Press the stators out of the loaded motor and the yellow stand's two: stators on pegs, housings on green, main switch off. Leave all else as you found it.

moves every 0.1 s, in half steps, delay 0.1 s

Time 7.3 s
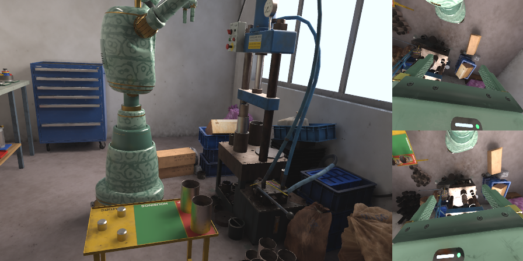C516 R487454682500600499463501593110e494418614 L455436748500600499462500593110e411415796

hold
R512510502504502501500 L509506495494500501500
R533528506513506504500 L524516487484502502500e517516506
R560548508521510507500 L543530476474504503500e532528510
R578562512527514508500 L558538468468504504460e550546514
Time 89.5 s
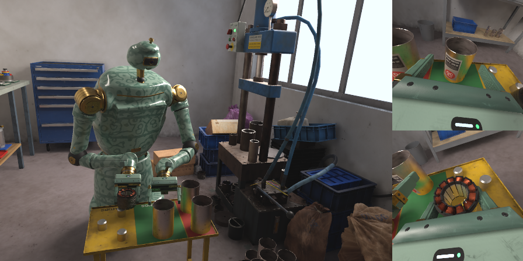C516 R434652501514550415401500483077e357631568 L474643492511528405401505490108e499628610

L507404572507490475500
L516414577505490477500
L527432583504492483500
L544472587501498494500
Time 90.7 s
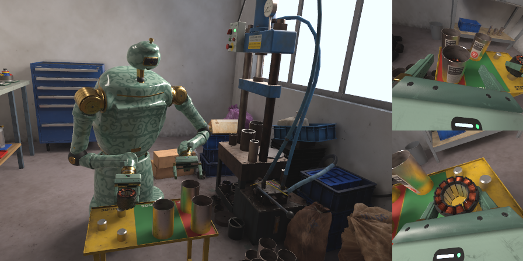C516 R434652501514550415401500483077e357631568 L498639536509528404400503491108e521614655

L507506507
hold
hold
L498498500
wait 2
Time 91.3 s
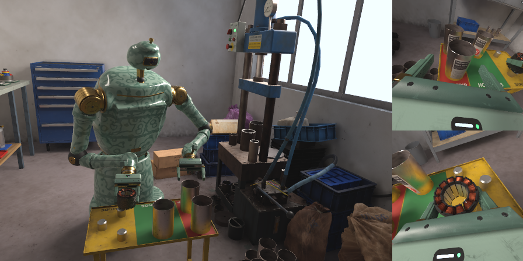C516 R434652501514550415401500483077e357631568 L501642538507528404400500493108e522612658

hold
R503492473 L496512486
R506492441498500498500 L494526469498500500500
R508492410 L494540452
R508490396 L493544444
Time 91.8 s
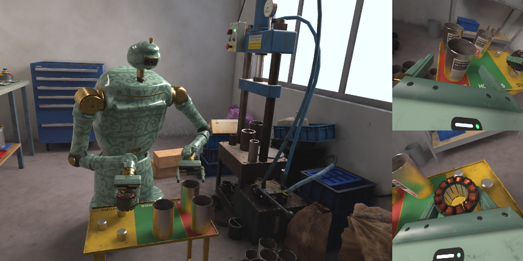C516 R435651495514550415401500483077e358631564 L500645535507527404400500493108e520615655

R511488388 L494536440
R512492390 L498528442
R509508414 L502518451
R505528447 L501510462
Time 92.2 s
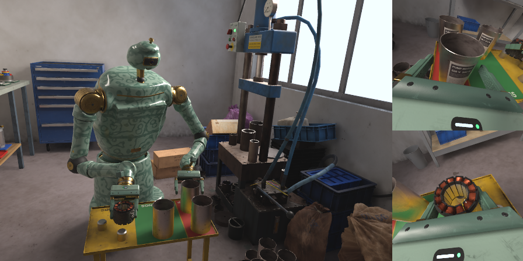C516 R438651472514550414401500483077e364633549 L500653522507527404400500493108e515622644

R501540478 L501502480
R499542496 L501500494500498500460
R499540504 L500498502500500500460
R501532504 L498498502500500500460
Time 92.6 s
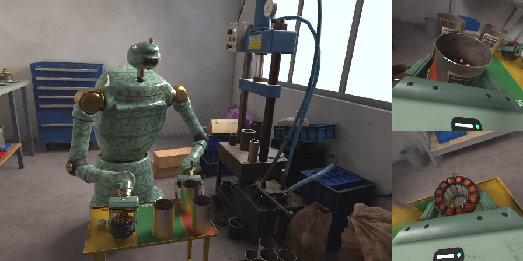C516 R438660464514549414401500483077e365632543 L500654517507527404400500493106e514623639

R501516506 L498496502500500500460
R501508506502500500526 L498496502500500500490
L498496500500500500490
L498492500500500500490
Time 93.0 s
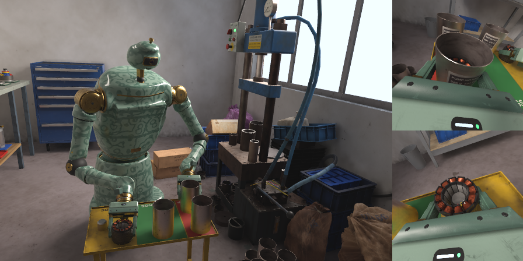C516 R438664464515549414401501484075e365632543 L500655517507527404400500493083e514623639

L498474500
R499502508 L498448500
R497486525 L502414500
R492464543 L504390503
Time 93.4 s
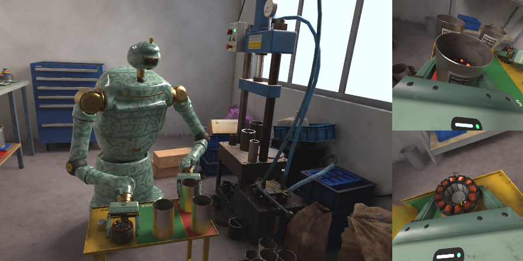C516 R438664464515549414401501483102e365632543 L500651517507528404400500493083e517622638

R491450568500496500500 L513382510496502499500
R491448584499490496500 L520386515
R496458595501480492500 L531394520496502499500
R505470598503472490500 L536396526496504501500
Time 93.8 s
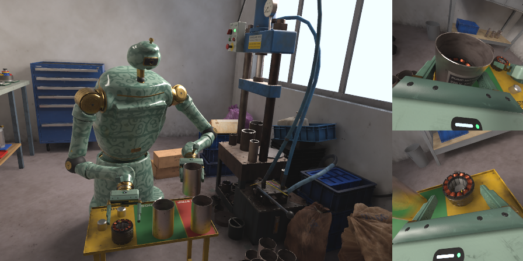C516 R437656477518550415402502480102e360632551 L502631520506529404400500493083e528612639

R526466593499470490500 L540398527
R547454583495472491500 L538406527496502499500
R567440562489478495500 L531420522
R576428540486486498500 L522438517498502498500
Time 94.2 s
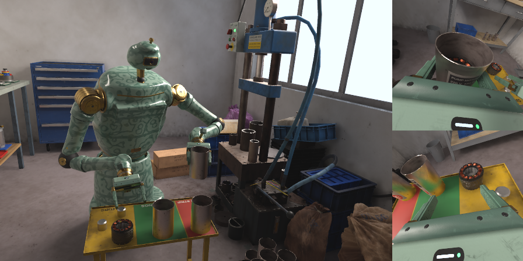C516 R443646498540547421409508459102e352630557 L511612526504528404400499495083e540596645

R583422529486490498500 L511460509
R582420527486492498500
R580422528486492498500
R578424526484492498500
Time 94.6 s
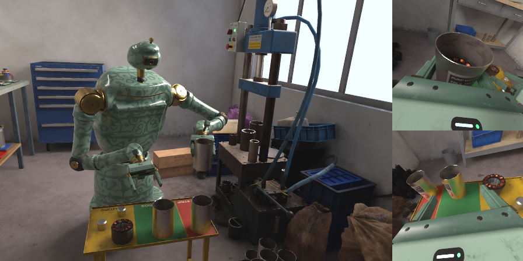C516 R460631505546538419412504452102e369634558 L513606527503528404400500496083e542593646

R564436524488494500500
R547452518490494499500
R523474509
R506490503
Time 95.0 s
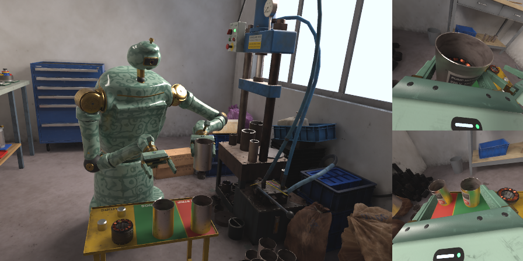C516 R472620509549531418414500449102e380635558 L513606527504528404400500496083e542593646

hold
R498498502
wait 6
B500500502
B502501506
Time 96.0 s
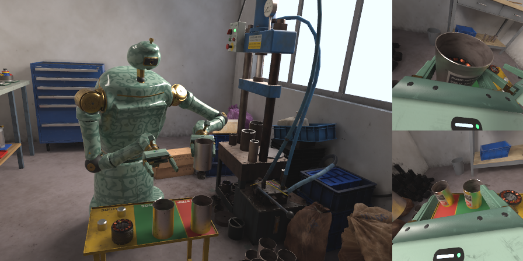C516 R473619509550530419415500448102e381635558 L513606527504528404400500496083e542593646

R498498502 B504503513
L500492502 B506504521
R498498502 B508505528
B511506535
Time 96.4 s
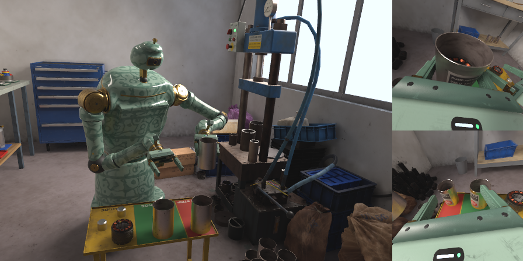C516 R482619513554530422418500443102e387635556 L521606533509528404400500491083e544593653

B513508541
B514509548
B515510553
L498492502498500498500 B517511559
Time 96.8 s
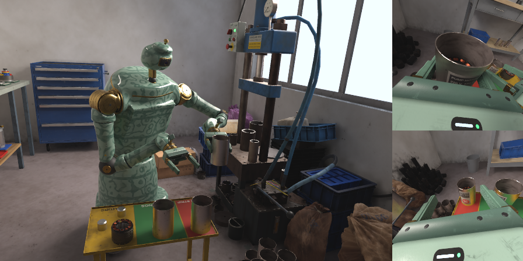C516 R500619521563530428425500434102e399635554 L537606546520528406402500479083e546593665

B519513564
B520514568
B520514571
B521514575
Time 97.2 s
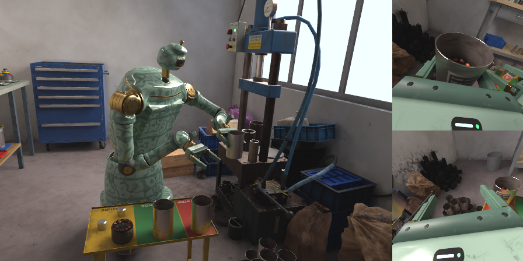C516 R529619539575530441438500421102e422635553 L560606571537527411408500461083e546593689

L496492503 B522515577
B523516579
B523516579
B523516580
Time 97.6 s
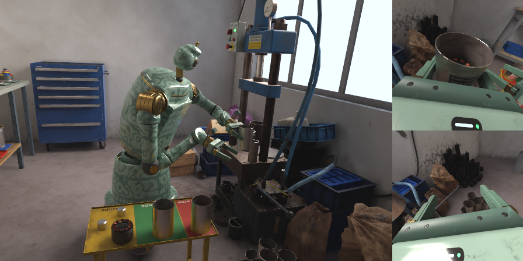C516 R560619572587530462460500408102e456635559 L582606611559527424421500439083e537593724

B524516581
B523516579
B522515578
B522515576
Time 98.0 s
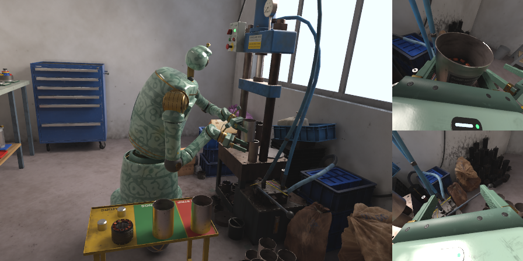C516 R578619604593530481480500402102e477635568 L593606646573527437435500424083e527593744

B521514572
B520514569
B519513565
B518512560
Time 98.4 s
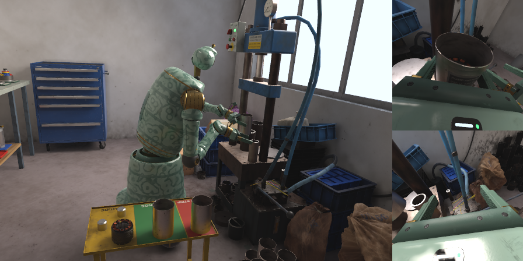C516 R590619639595530501501500400102e499635583 L595606683584527454452500412083e510593767

B516510555
B514509551
B513508545
B511507537
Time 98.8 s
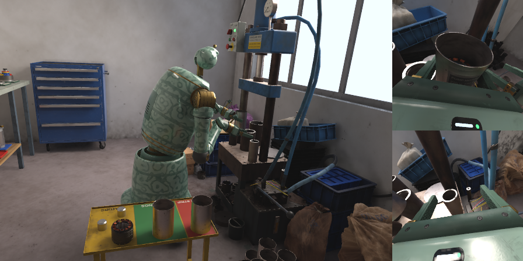C516 R594619667594530516517500401102e513635598 L592606711591527468467500406083e494593781

B509506530
B507505524
B505503517
B503502509
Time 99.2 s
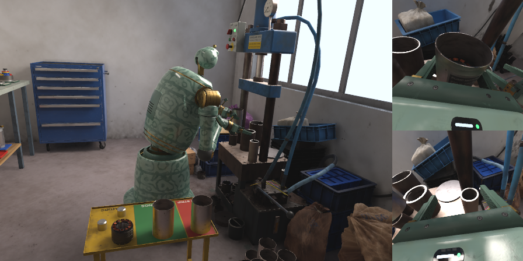C516 R594619682592530524525500403102e520634607 L589606726593527476475500403083e484593787

hold
hold
hold
R496506486501494496500 L518494502
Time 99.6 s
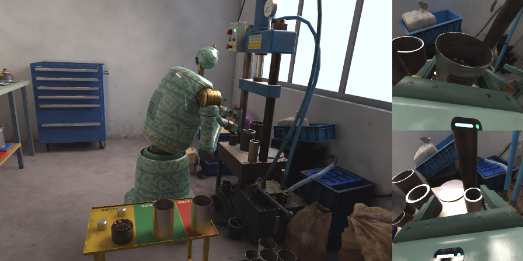C516 R594619684592530525526500403102e521635609 L588606728593527476476500403083e482593789

R492514473503488492500 L541496505
R491526459506482485500 L568496507500502500500
R490532453508478483500 L580498512
R496540452508474483500 L588498513502502498500
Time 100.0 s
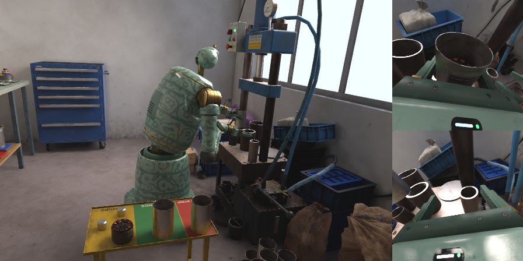C516 R593623677591523534535501406102e523634596 L599607729593528475475499403083e489594787

R500542458506474483485 L580504512502502498500
R502536469504480485500 L551514507
R501528480503486490500 L521522505500500500500
R501514490501492496500 L500516502
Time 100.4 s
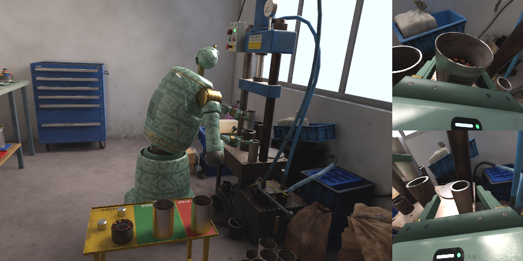C516 R593632670586512549550500413087e530626573 L614611731593527474473500404083e501594784

hold
R498496498
hold
hold
hold
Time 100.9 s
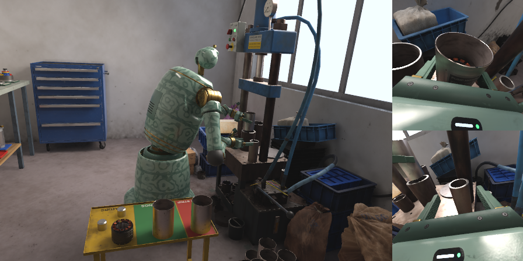C516 R593633669585511551552500414087e531625570 L614613731593528475473500404083e500596783

hold
hold
R498496500 L496488499
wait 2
R498496500
hold
R502498500 L498490500
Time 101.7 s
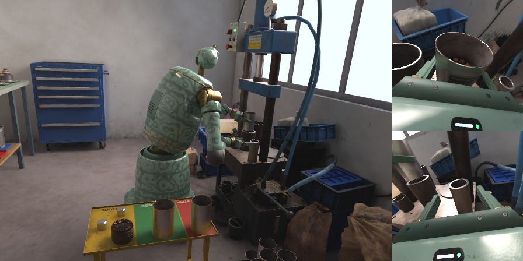C516 R593633669585511551551500414087e531625570 L613613731593528475474500404083e500596784

R519512508502496498500 L500492502494500501500
R539528519502492498500 L503494504488500502500
R556534529500490500500 L503498508484500504500
R563530536500492500500 L503496510482500504500
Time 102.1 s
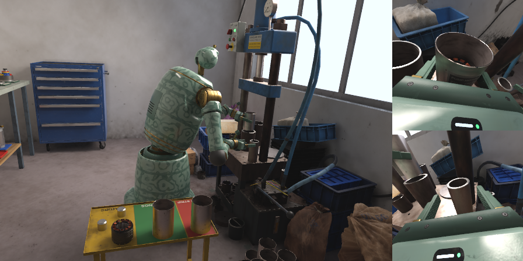C516 R599637672583510554554500416087e534625572 L614613732592527473473494404083e501595784

R557518535 L503494508482500504500
R544508528500498500500 L501496504486500502500
R524500515 L498500502
R507498505500498500460 L498504502
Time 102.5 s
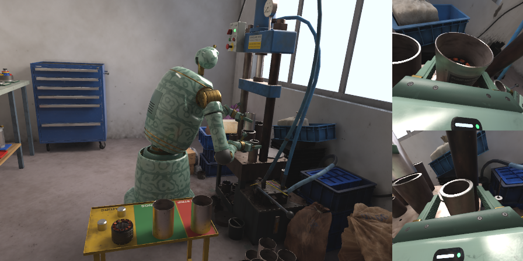C516 R611641679582510557557500418087e543627580 L615615733591527470474483405083e501595784

R498498500500500500460 L499500506500500500500
R498498498500502500460 L499494510
R496498499500500500490 L502492514502500498500
R496498499500500500490 L499494510506500497500
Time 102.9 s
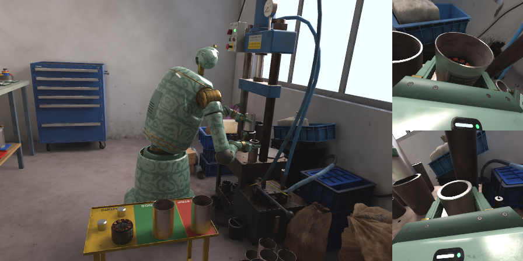C516 R611641679582510556557500418063e543627580 L616616735591527469473482405083e501594784

R496498501500500500490 L499496506516498496500
R496494501 L498498502523498493500
R496472501 L498500498525498491500
R496444501 L497502496523498491500
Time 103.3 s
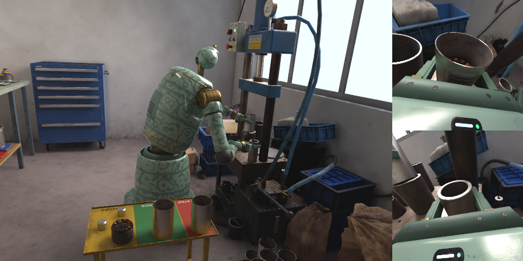C516 R611641679582510557557501418063e543627580 L615617733592528471473490404083e501595784

R497406506 L498502498
R493384511e532488500 L498500498
R487376524503498496500 L498498500506498497500
R480382533503496496500 L498500502504498497525
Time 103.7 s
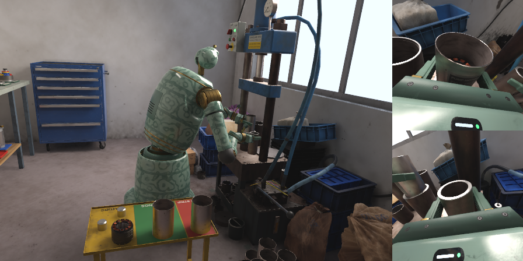C516 R609624681582512557557500418063e547625579 L615618732592528474473498404083e501597782

R475388540504496497500
R473388540502496498500 L498500502502500500500
R471390542502494498500
R471390540504494497500 L492500501
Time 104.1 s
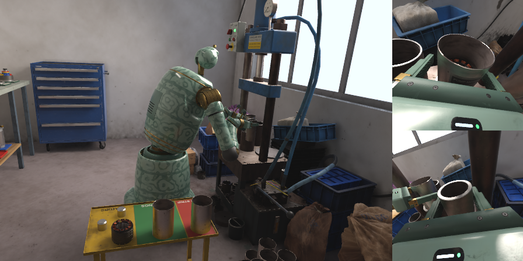C516 R604603689580512559560500420063e552626588 L615618732593527474473500404108e501598782

R471390540504494497500 L473492506
R473394542 L449484513
R479402553502496500500 L426476522500500498500
R485412567504496499500 L411470528499500494500
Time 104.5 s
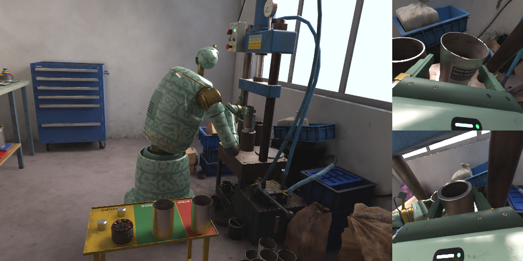C516 R598581699577511562563500422063e558625613 L606616735593527475474500404108e492596786

R497430581 L405464533496498484500
R505450586 L408460536493494477500
R508468574 L414462538492494471500
R505480554500498500500 L420462537492494469500e382532461
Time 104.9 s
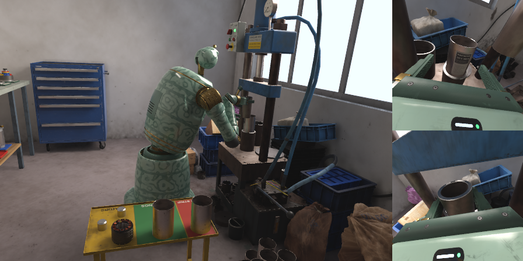C516 R599571714577510563563500423063e561620629 L589609742596515477476500403108e475595788

R502488528 L431468531494494473500e396540449
R499490510 L447476525495494478500e415546441
L468486516498496486500e449536452
L485492508e477518475
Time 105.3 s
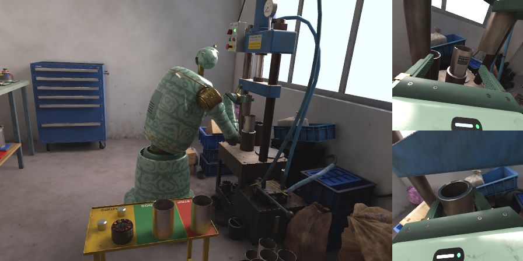C516 R600570720576510564564500423063e562617636 L576604748598498480480500402108e452603777

Le495508491
hold
hold
hold
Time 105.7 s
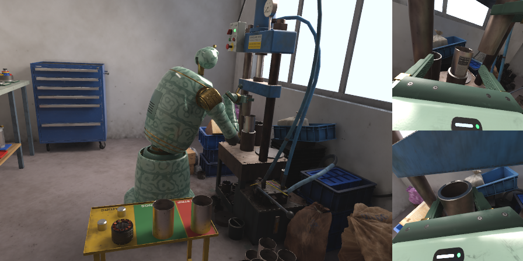C516 R600570720576510564564500423063e562617636 L576604748598497480480500402108e451604776

hold
L498500498
hold
L498500498
hold
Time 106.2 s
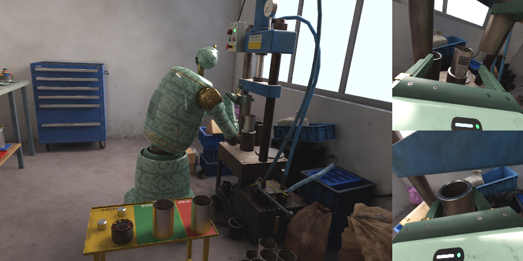C516 R600570720576510564564500423063e562617636 L576604748598497480480500402108e451604775

hold
hold
R513494521
R530496546
R548500570
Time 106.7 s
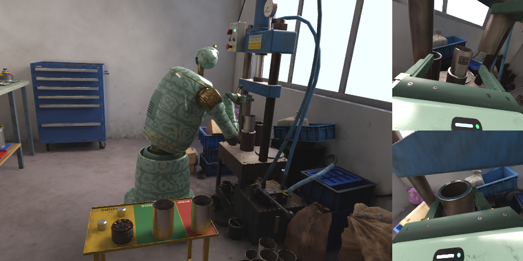C516 R601570721576510564564500423063e563616636 L576604748598497480480500402108e451604775

R552504576500500498500
R538524558
R518546530
R503556508
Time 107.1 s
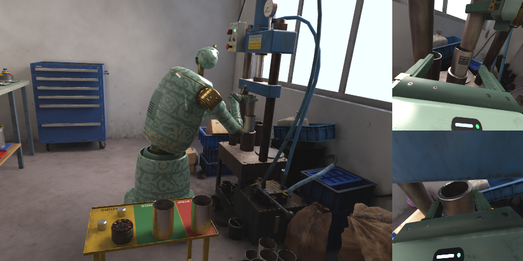C516 R611575737577510563564500423063e568610641 L576605748598497480480500402108e451604775

R498552500
R496542497
R496528499
R498512498
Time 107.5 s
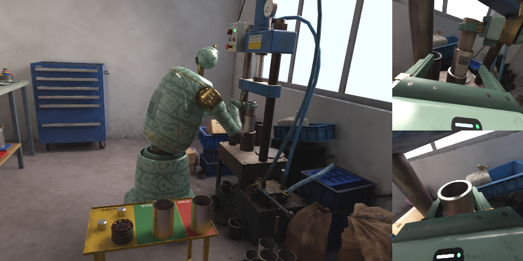C516 R612586737577510563564500423063e566613637 L576605748598497480480500402108e451604775

R498502498500498500524
hold
R498500498498500500500
R500504498498502500500
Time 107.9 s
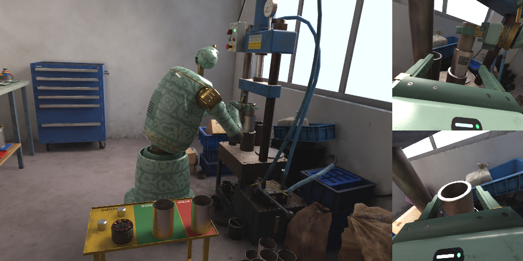C516 R612587737576510564564500424087e567613637 L576604748598497480480500402108e451604775

hold
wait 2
R498498500
hold
R487496490
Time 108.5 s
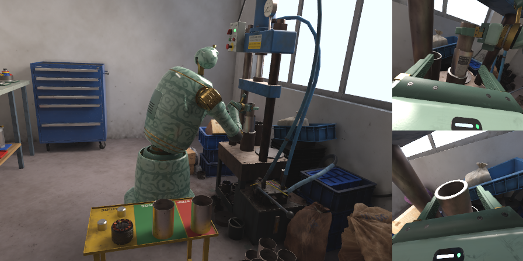C516 R612588737577510563564500423087e566613637 L576604748598497480480500402108e451604775

R468494474
R446498455
R430510443500498500500
R441540447498494500500
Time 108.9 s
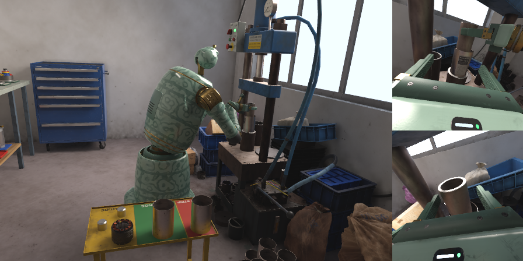C516 R604588730576510564564500423087e561619631 L576604748598497480480500402108e451604775

R470578468498488502500
R492604487496484503523
R503616496496484503500
R508614499496484503500
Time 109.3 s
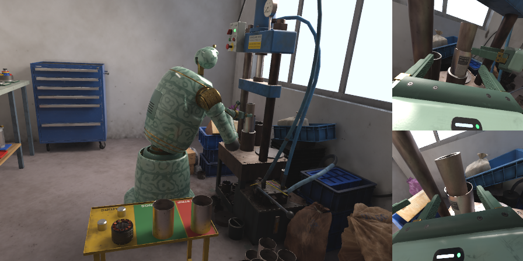C516 R598602724571512569570499428089e560623620 L576604748598497480480500402108e451604775

R508616499495484505500
R508614499495482505500
R506616499497482504500
R508614499496484503500
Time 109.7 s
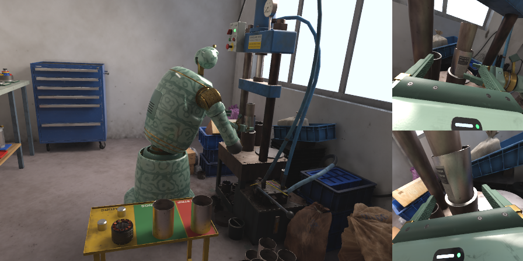C516 R600629724561517577578499438110e562623610 L576604748598497480480500402108e451604775

R506614497494484503500
R506600497495484505500
R504580497497488504500
R502552498498492502500
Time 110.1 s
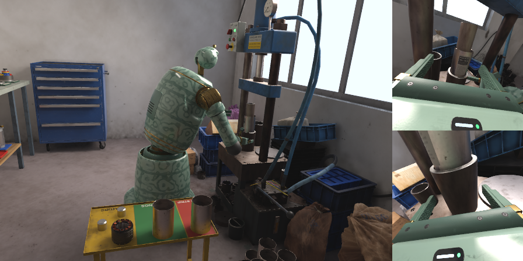C516 R602650724553520582584499446110e560624609 L576604748598497480480500402108e451604775

R498522500
hold
R500498500
hold
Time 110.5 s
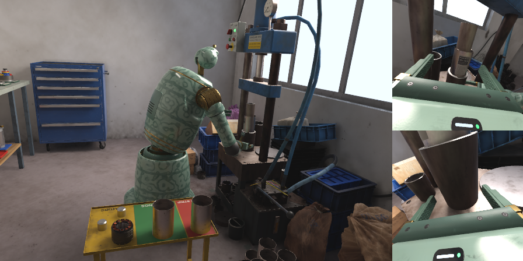C516 R602657724550521584586500449110e558626610 L576604748598497480480500402108e451604775

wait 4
R502498500
hold
hold
hold
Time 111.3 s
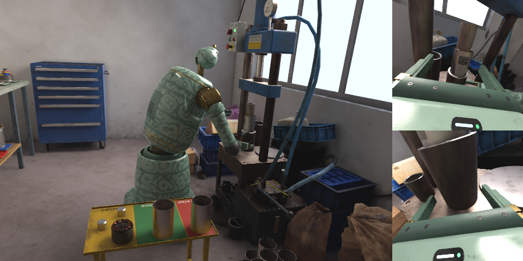C516 R603657724550521584586500449110e558625611 L576604748598497480480500402108e451604775

R489490475500502500500
R479484448502506502500
R475478419507514505500
R479472400509522509460
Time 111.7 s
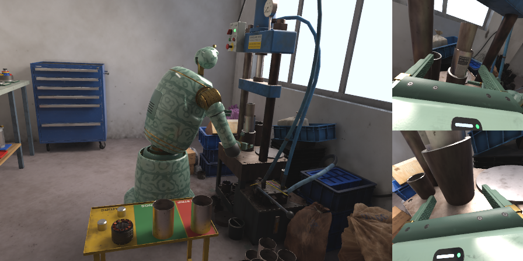C516 R599654715553521582583502445110e556626601 L576604748598497480480500402108e451604775

R481470388511528509460
R483470387511528509460
R483470387511528509479
R483468385511530511500
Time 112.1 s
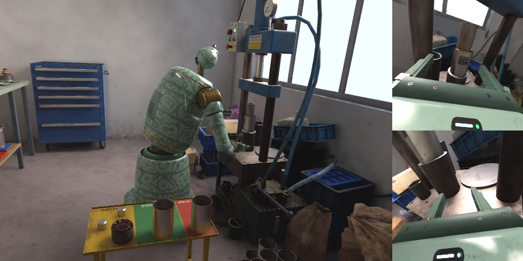C516 R596649694565520573573511432050e547627586 L576604748598497480480500402108e451604775

R481470384513530510500
R481470384513530508500
R481472384511530509500
R481472384511530509500
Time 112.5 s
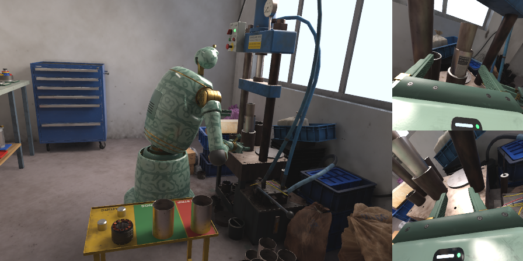C516 R592643670577520560556523421050e534624570 L576604748598497480480500402108e451604775

R483476383511530509500
R486480381513532510500
R488484381514536512500
R492490382514536512500
